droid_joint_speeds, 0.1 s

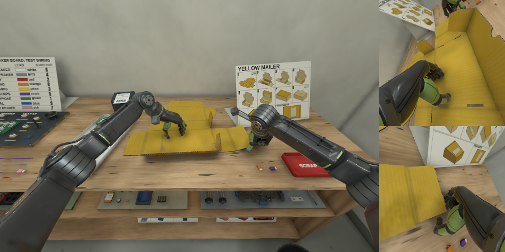R joints 66 43 -63 94 45 -98 82, 544 -267 4, -12 11 -99, 74 -65 -17, 29, tips 16 16 107, 16 77 108, 6 44 74, -10 40 66, -21 39 59. L joints 70 18 -56 58 81 -71 -38, 616 68 17, 1 0 -100, -39 92 0, 52, tips 15 -13 124, 21 -80 126, 4 -80 125, -12 -81 122, -27 -83 109. Torso joints 301. Base. Head 0 39. Camera 104 -1 481, 78 0 -63, 0 -100 0

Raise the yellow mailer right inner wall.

[-0.01, -0.08, -0.06, 0.04, -0.13, -0.06, 0.13, 0.69, 0.000, 0.000, 0.000, 0.000, 0.000, 0.000, 0.000, 0.000, 0.000, 0.000, 0.000, 0.000, 0.000, 0.000, 0.000, 0.00, 0.00, 0.00, 0.00, 0.00, 0.00, 0.00, 0.44, 0.000, 0.000, 0.000, 0.000, 0.000, 0.000, 0.000, 0.000, 0.000, 0.000, 0.000, 0.000, 0.000, 0.000, 0.000, 0.000, 0.000, 0.000, 0.00, 0.00, 0.00]
